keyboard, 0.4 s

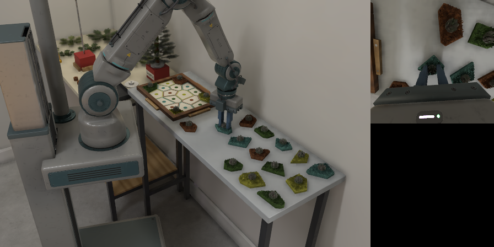R 141 814 1221, 0 100 0, 80 0 -60, 21. Camera 1621, 0 55 83, 100 1 0

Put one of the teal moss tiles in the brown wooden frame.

> r14 x3
